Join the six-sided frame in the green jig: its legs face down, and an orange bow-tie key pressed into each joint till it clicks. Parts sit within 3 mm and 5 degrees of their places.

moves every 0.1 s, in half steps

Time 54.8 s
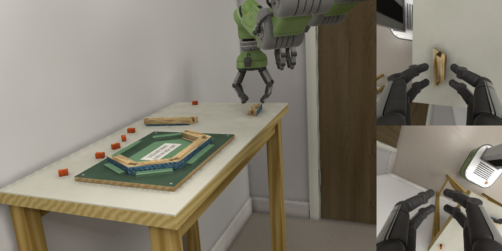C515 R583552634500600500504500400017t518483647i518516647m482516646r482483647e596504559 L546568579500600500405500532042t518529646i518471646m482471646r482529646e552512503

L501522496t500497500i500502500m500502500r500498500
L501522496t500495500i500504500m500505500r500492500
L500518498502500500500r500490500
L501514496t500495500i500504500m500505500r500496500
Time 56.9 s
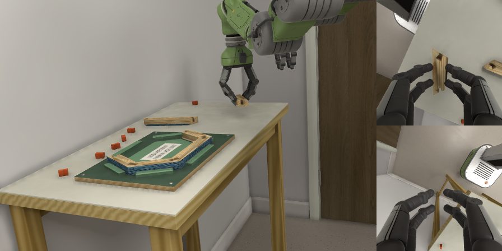C515 R583552634500600500504500400017t518483647i518516647m482516646r482483647e596504559 L533563567500600501400500492023t518519646i518480646m482481646r482519646e547514491

L450500452498460501500m500509497r500491497
L450498452500460500500t500494498i500509497m500511496r500489496
L451498450500460500500t500493498i500511497m500512496r500488496
L451500450500460500500
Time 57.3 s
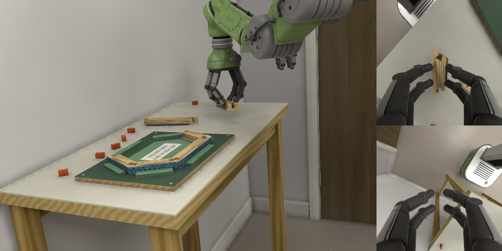C515 R583552634500600500504500400017t518483647i518516647m482516646r482483647e596504559 L521563556500600501409500460023t518519646i518480646m482481646r482519646e545515484

L450500452500460500500
L452498453500460500500
L452498453498460501500i500509497m500511497r500489497
L451500450498460501500
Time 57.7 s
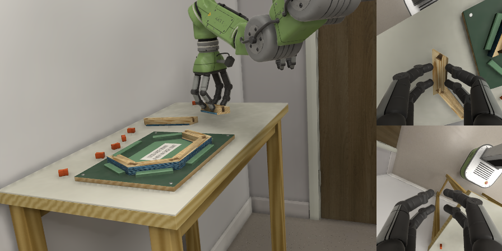C515 R583552634500600500504500400017t518483647i518516647m482516646r482483647e596504559 L512563548500600501422501437023t518519646i518480646m482481646r482519646e543515478

L450500452500460500500t500494498i500508497m500509497r500490497
L450498452500460500500t500495498r500491497
L451498450500460500500i500507497m500508497
L451498450500460502500i500507498r500492497
